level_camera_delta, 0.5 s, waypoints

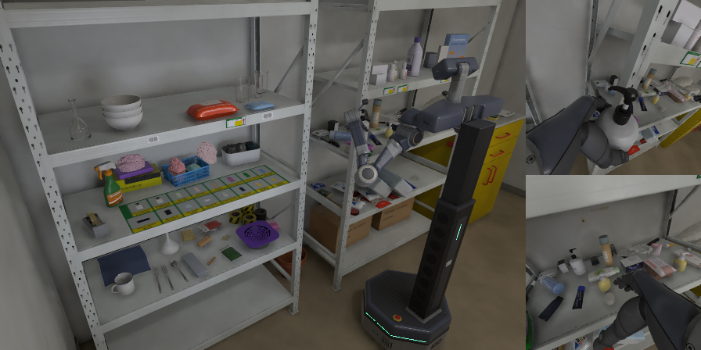R 1003 730 2145, -71 71 3, 4 0 100, 96, tips 15 -12 123, 21 106 124, 4 106 125, -13 107 122, -28 104 102. L 535 678 1835, 69 64 33, 43 0 -90, 69, tips 15 -6 125, 23 -89 125, 5 -90 125, -10 -43 56, -22 -42 51. Base. Camera 942, 0 47 88, 100 0 0

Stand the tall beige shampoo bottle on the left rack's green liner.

R493499498500500499500 L492501498500500499486t505450487i499526498m500527495r500500500l500500500 B500501500
